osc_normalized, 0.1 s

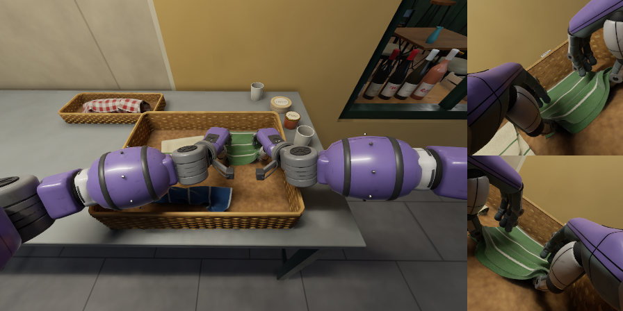R 579 -79 36, 41 15 -90, 88 19 43, 32, tips 15 24 124, 21 70 125, 4 70 125, -13 71 121. L 581 26 36, 41 -15 -90, -88 21 -43, 31, tips 15 -24 125, 21 -70 126, 4 -70 126, -12 -71 122. Base. Head 0 49. Camera 178 0 464, 66 0 -75, 0 -100 0

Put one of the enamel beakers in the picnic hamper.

[-0.025, 0.000, 0.004, 0.000, 0.011, 0.000, 0.30, 0.000, 0.000, 0.000, 0.000, 0.000, 0.000, 0.000, 0.000, 0.000, 0.000, 0.000, 0.000, -0.023, 0.001, 0.007, 0.000, 0.011, 0.001, 0.30, 0.000, 0.000, 0.000, 0.000, 0.000, 0.000, 0.000, 0.000, 0.000, 0.000, 0.000, 0.000, 0.000, 0.000, 0.000, 0.000, 0.000]
